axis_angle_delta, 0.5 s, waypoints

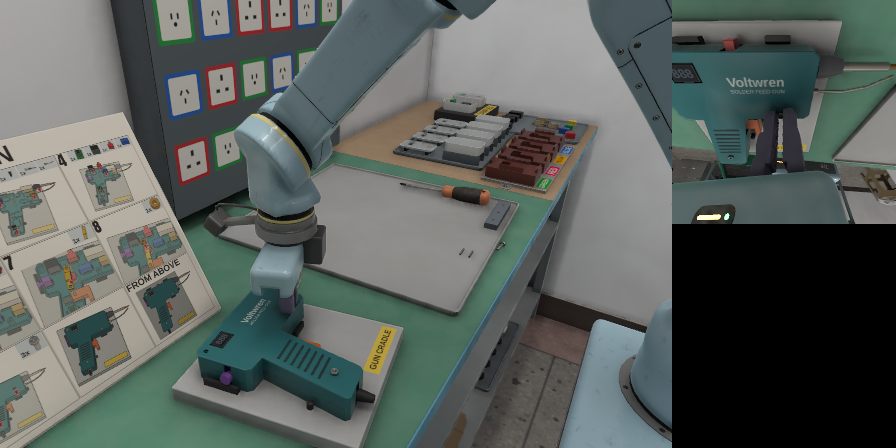R 504 183 65, 0 0 -100, 43 -90 0, 7. Base. Camera 199 555 414, 48 -75 -46, -84 -55 1

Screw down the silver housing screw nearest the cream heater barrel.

position: -0.1 -0.1 0.0; rotation: 0.00 0.00 -1.00 11.0; gripper: 0.0
base: 0.0 0.0 0.0
